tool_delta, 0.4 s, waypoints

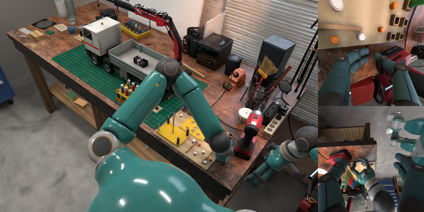R 341 746 478, -25 94 22, -67 0 -74, 110, tips 0 -64 146, 12 63 147, -12 63 147. L 290 889 643, 34 85 40, 55 -53 64, 11, tips 0 15 145, 12 -13 146, -12 -14 146. Base. Camera 1735, 0 69 73, 100 0 0

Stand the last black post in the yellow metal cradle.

R501499501500500500501t500500500i500499501m500499501 L502482489500500500503t500500500i500498501m500498500 B500500500
